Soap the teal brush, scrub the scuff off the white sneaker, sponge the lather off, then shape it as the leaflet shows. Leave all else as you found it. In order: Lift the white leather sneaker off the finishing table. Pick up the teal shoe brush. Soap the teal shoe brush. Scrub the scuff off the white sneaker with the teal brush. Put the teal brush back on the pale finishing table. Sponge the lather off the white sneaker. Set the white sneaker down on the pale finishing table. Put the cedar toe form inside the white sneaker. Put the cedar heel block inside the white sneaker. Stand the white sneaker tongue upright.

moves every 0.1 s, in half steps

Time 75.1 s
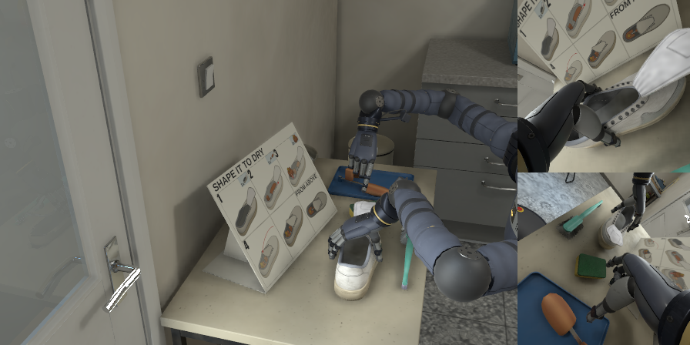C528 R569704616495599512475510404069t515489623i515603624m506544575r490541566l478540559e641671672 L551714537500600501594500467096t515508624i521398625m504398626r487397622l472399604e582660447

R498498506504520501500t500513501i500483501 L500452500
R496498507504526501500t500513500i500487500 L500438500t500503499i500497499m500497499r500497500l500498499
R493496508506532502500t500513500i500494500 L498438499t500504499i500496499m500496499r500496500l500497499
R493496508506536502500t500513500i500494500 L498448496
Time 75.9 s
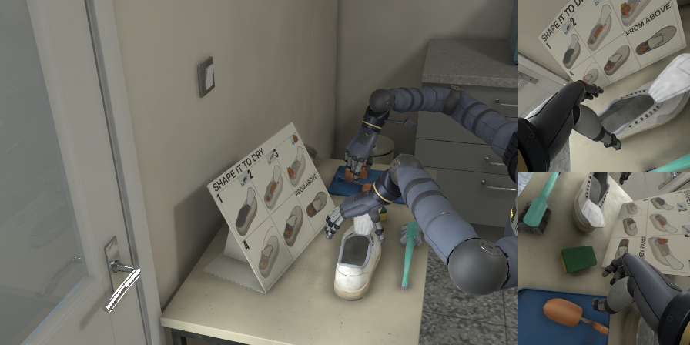C528 R566703620500598521435516426032t515513624i515576625m506544573r490541565l479539559e644668673 L549696530500600501594500467096t515512623i521394624m504394625r487393622l473397603e588654441

R492496512507536504500i500499500l500500501 L484482409
R492498512507536504500i500501500 L488492402
R491498511509536502500 L492504400
R492496512509536502500 L495514400
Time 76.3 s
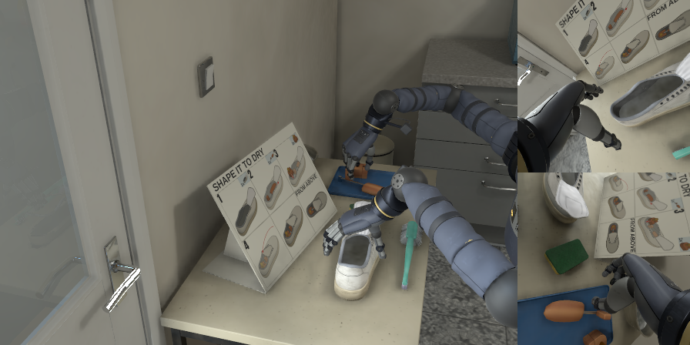C528 R565703623504597525417518448031t515515624i515577625m506544574r490540566l479539560e643666672 L546694509500600502594500467096t515513623i521394624m504394625r487393622l472395602e599660426

R494496513507536504500e492484493 L495520400
R492498515507536504500 L495522403
R492498515507536504500 L497522410
R491500516509534502500 L498522421
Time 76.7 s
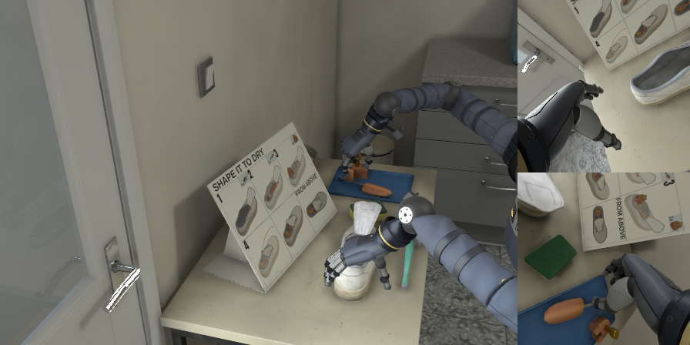C528 R563702625509596528406518470031t515515624i515578625m506544574r490540566l479539560e641664671 L545698490500600502594500467096t515513623i521394624m504394625r487393622l472395602e613668414

R491498516510534504500 L498518445
R493498517509536505500 L498510466
R493500520509536505500 L500504484
R492500522509536505500
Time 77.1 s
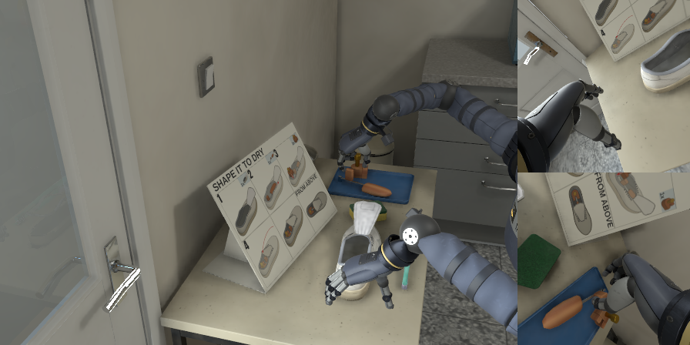C528 R562702630515594531401515501031t515515624i515578625m506544574r490540566l479539560e638662669 L545701479500600502594500467096t515513623i521394624m504394625r487393622l472395602e619671411

R492498522509536505500
R492500522509534505500e484488488
R490500523509534505500e482488487
R490498523509534508500e482490487 L500500500
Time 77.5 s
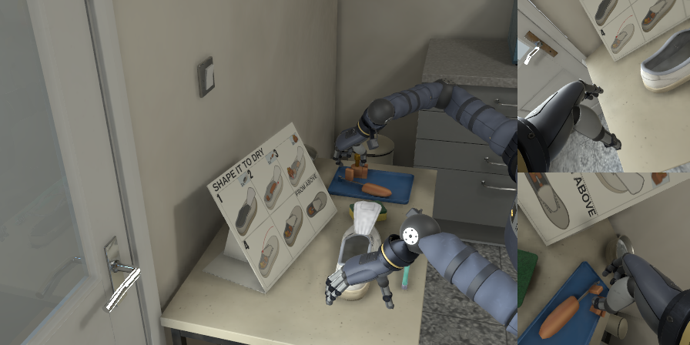C528 R560702634519593533404511524031t515515624i515578625m506544574r490540566l479539560e634660666 L545701479501600501594500467096t515513623i521394624m504394625r487393622l472395602e619671411

R492500525509536508500
R492500525509534508500
R492500525508532507500
R493500520506528505500
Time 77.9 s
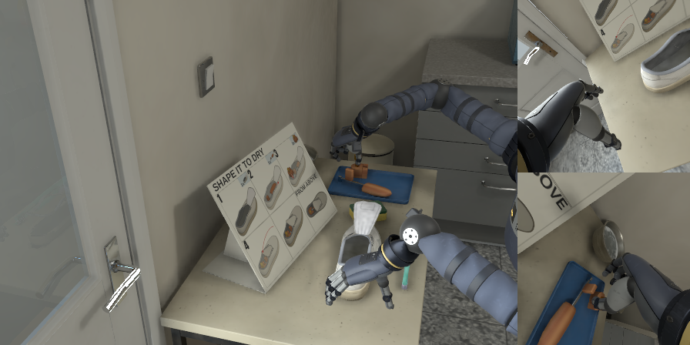C528 R558701640522592533413504549031t515515624i515578625m506544574r490540566l479539560e630659664 L545701479501600501594500467096t515513623i521394624m504394625r487393622l472395602e619671411

R495500514505520504500
R498500509503512503500
R499500504502506501500
hold
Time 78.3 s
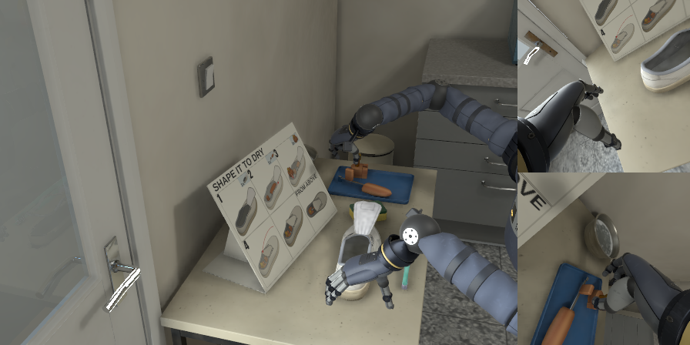C528 R558701643524592532421500561031t515515624i515578625m506544574r490540566l479539560e629659663 L545701479501600501594500467096t515513623i521394624m504394625r487393622l472395602e619671411

hold
R500500500
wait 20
R503508503
R505518507
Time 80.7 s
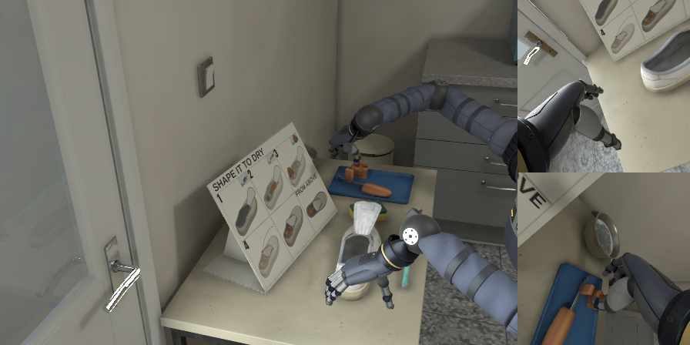C528 R558703643525591532421500561031t515515624i515578625m506544574r490540566l479539560e629660663 L545701479501600501594500467096t515513623i521394624m504394625r487393622l472395602e619671411

R509532511501502498500
R511542515
R512544516
R512542513e514514512
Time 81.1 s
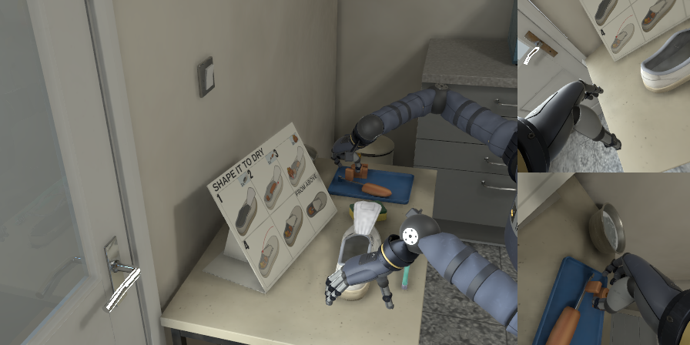C528 R560711646525591532421500562031t515515624i515578625m506544574r490540566l479539560e631664665 L545701479501600501594500467096t515513623i521394624m504394625r487393622l472395602e619671411

R509530511e515504510
R506520508e508508507
R503510503e505506504
R502504501
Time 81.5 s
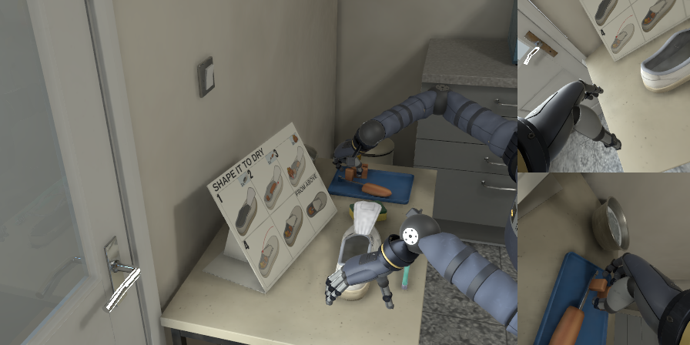C528 R561715647525591532421500562031t515515624i515578625m506544574r490540566l479539560e632665667 L545701479501600501594500467096t515513623i521394624m504394625r487393622l472395602e619671411

hold
Rt500504500i500496500
Rt500505500i500495500
hold
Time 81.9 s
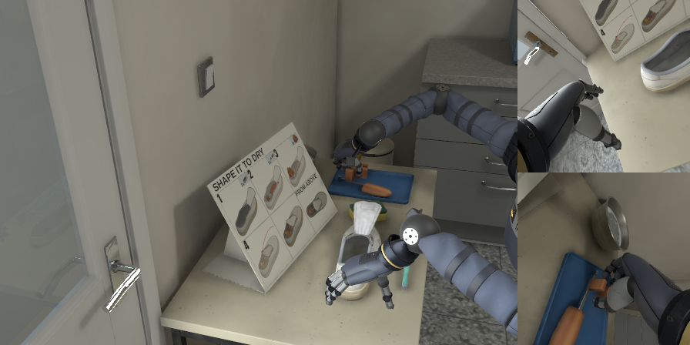C528 R561715647525591532421500562026t515518624i515574625m506544574r490540566l479539560e633665666 L545701479501600501594500467096t515513623i521394624m504394625r487393622l472395602e619671411

Rt500504500i500496500
Rt500504500i499496500
Rm500500501
Rt500504500i500496500
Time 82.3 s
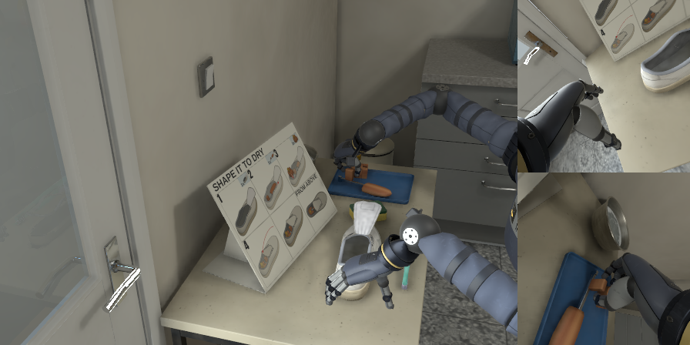C528 R561715647525591532421500562020t515522624i515571625m506544574r490540566l479539560e632665666 L545701479501600501594500467096t515513623i521394624m504394625r487393622l472395602e619671411

Rt500504500i500495500
Rt500504500i500495500
Rt500504500i500495500
Rt500504500i500495500
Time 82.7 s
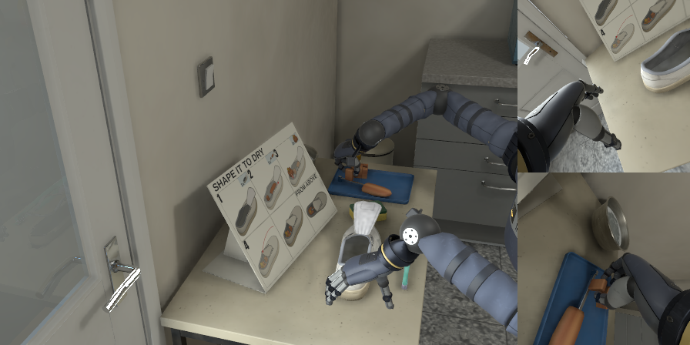C528 R561715647525591532421500562014t515526624i515567626m506543574r490540566l479539560e632665666 L545701479501600501594500467096t515513623i521394624m504394625r487393622l472395602e619671411

Rt500504500i500499500
Rt500499500i500498500
Rt500507498i501491497m500500499r500501499l500500499
Rt501515496i502483495m500500497r500500497l500500497
Rt502522493i503478492
Rm500500497r500500497l501500497
Rm500500497r500500497l501501498
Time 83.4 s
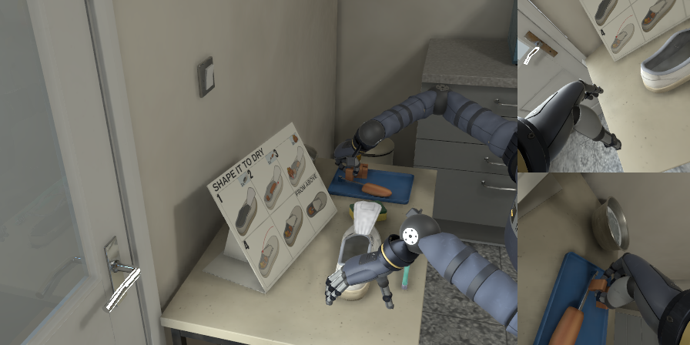C528 R561715647525591532421500562010t515529624i515564625m506544572r490540563l479539557e632665666 L545701479501600501594500467096t515513623i521394624m504394625r487393622l472395602e619671411

Rm500500497r500500497l501501498
Rm500500497r500500497l500500498
Rm500500497r500500497l500500498
hold
Rm500500497r500501498l500501498
hold
Rm500500497r499501498l500501498
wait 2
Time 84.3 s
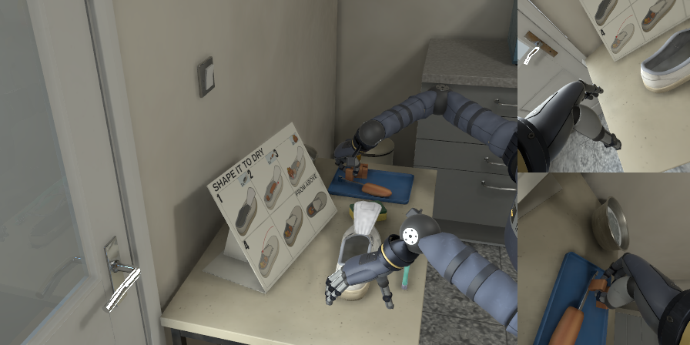C528 R561715647525591532421500562010t515529624i515564625m506544564r490541557l478541552e633665666 L545701479501600501594500467096t515513623i521394624m504394625r487393622l472395602e619671411

Rm500501499r500502499
hold
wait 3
R497488497
R494476492
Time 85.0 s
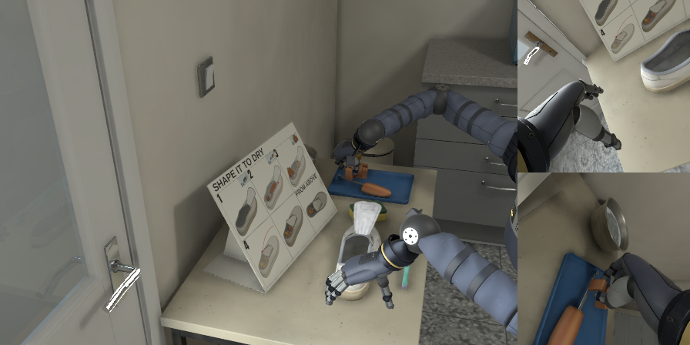C528 R561714647525591532421500562010t516529624i515564625m506545563r490543556l478541551e632665666 L545701479501600501594500467096t515513623i521394624m504394625r487393622l472395602e619671411

R490460484502498501500
R487448478502494501500
R487450478499488502500
R490458475499480502500
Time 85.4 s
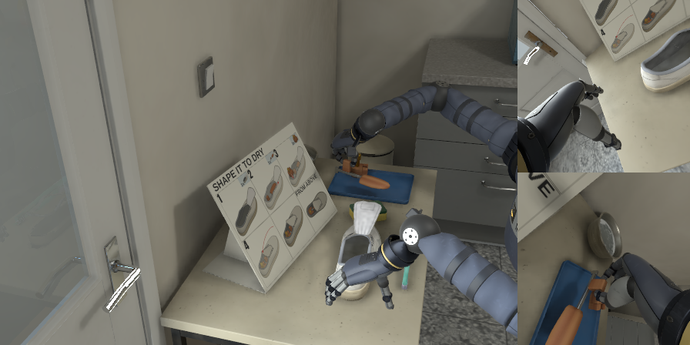C528 R558704643522591534417499556010t516529624i515564625m506545563r490543556l478541551e630661664 L545701479501600501594500467096t515513623i521394624m504394625r487393622l472395602e619671411

R491458468499472504500
R492458458500466506500e508478499
R494458447499464507500
R493460438498464506500
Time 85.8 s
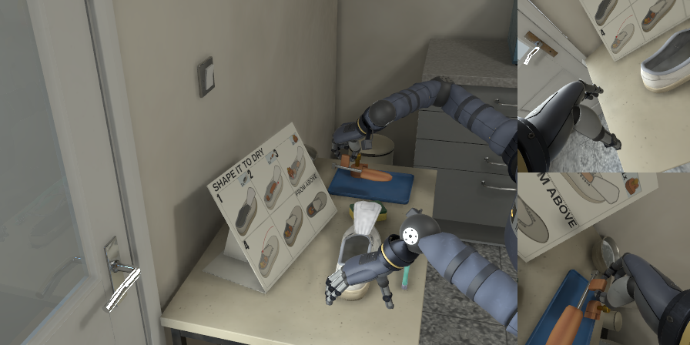C528 R556696635511592538407496537010t516529624i515564625m506545563r490543556l478541551e632657664 L545701479501600501594500467096t515513623i521394624m504394625r487393622l472395602e619671411

R494464431499464504500
R494468425499464504500
R493468420498464506500
R493468417496464505500e485482484
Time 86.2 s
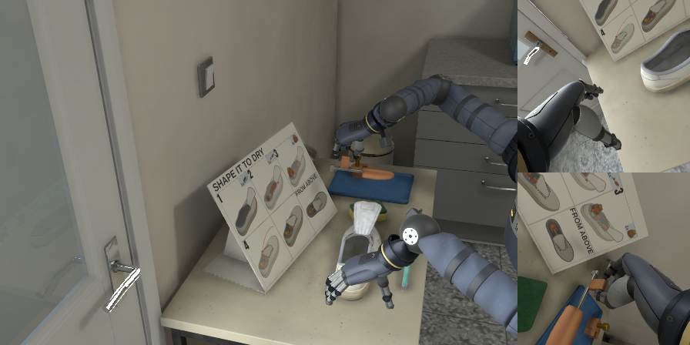C528 R554688616495592538401491507010t516529624i515564625m506545563r490543556l478541551e629655661 L545701479501600501594500467096t515513623i521394624m504394625r487393622l472395602e619671411

R496470414496464505500e483480480
R496472411498464506500e480482477 L500500500
R495476408498464506500
R494476407498462506500
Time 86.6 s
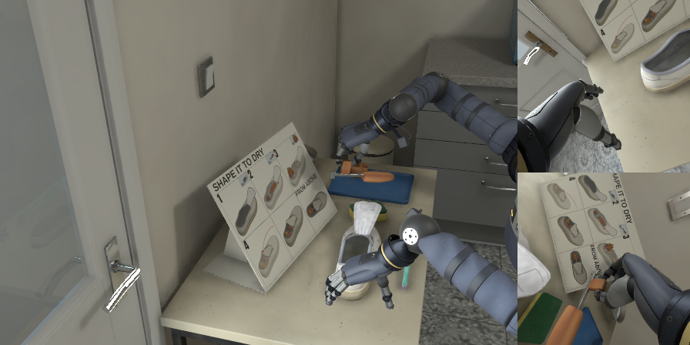C528 R552682596481592533403487480010t516529624i515564625m506545563r490543556l478541551e624651656 L545701479501600501594500467096t515513623i521394624m504394625r487393622l472395602e619671411

R495478405498462506500
R495480405496464505500
R495482405496464505500e471492466
R495484403498464506500e471492464
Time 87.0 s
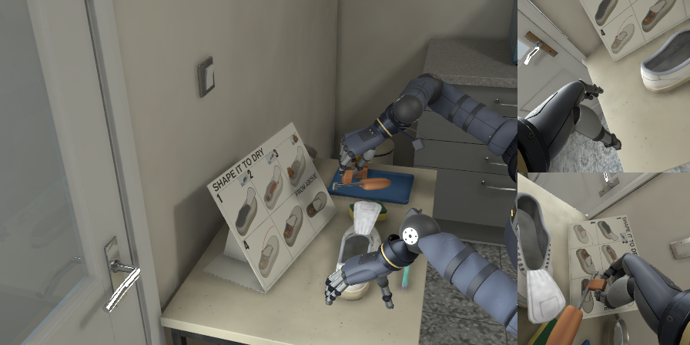C528 R550678575469592525413483454010t516529624i515564625m506545563r490543556l478541551e617650649 L545701479501600501594500467096t515513623i521394624m504394625r487393622l472395602e619671411

R495484403496464507500e469498462
R495486403495464506500e468504461
R494490404495464506500t500521493e469504460
R494492404496464507500e469506457
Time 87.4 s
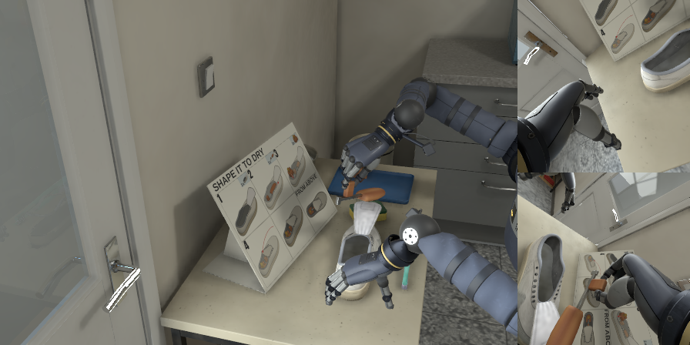C528 R548675553460591513429478433010t515529624i515564625m506545563r490543556l478541551e610649640 L545701479501600501594500467096t515513623i521394624m504394625r487393622l472395602e619671411

R494494404496464507500e467512455
R493496401496462507500e467512450
R493498401496462507500e468514448
R493498401496464507500e469516444
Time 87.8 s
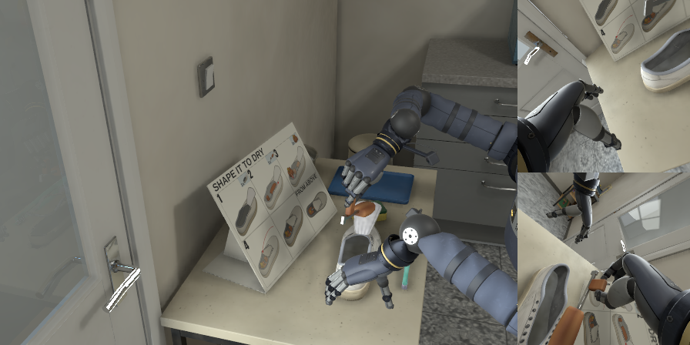C528 R546675534454589500449474418010t515529624i515564625m506545563r490543556l478541551e603652629 L545701479501600501594500467096t515513623i521394624m504394625r487393622l472395602e619671411

R494498407496468507500e472516444
R495500418498472506500e477516448
R496500444496480505500e485512463
R498500469497488503500
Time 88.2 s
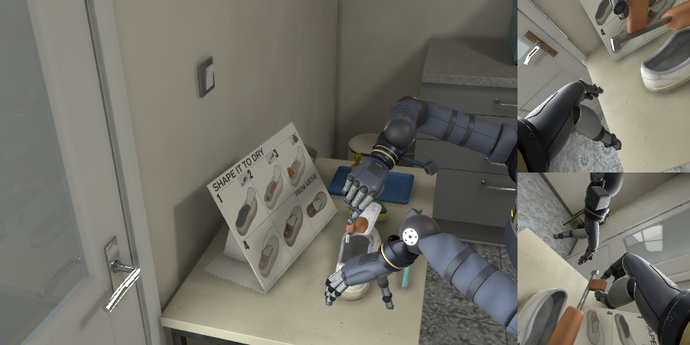C528 R545674515452587488469470410010t515529624i515564625m506545563r490543556l478541551e598655618 L545701479501600501594500467096t515513623i521394624m504394625r487393622l472395602e619671411

R499500486499494502500
hold
R501500498500498500500
hold
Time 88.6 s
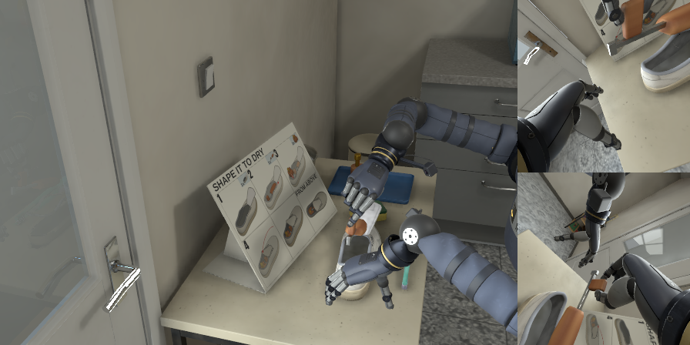C528 R545675513451586487471470409010t515529624i515564625m506545563r490543556l478541551e597655617 L545701479501600501594500467096t515513623i521394624m504394625r487393622l472395602e619671411

hold
hold
hold
hold
hold
R500498500
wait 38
Rt502522493i503480494
R502502501
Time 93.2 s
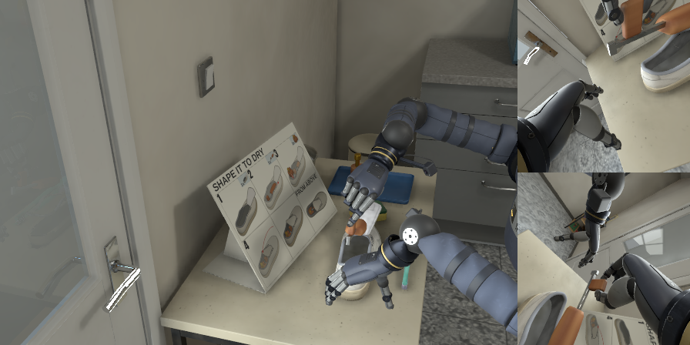C528 R544674513452586487471470409010t515529624i515564625m506545563r490543556l478541551e597655617 L545701479501600501594500467096t515513623i521394624m504394625r487393622l472395602e619671411

R502512507
R504524514499502502500
R506538521496502502500
R507550525496502502500
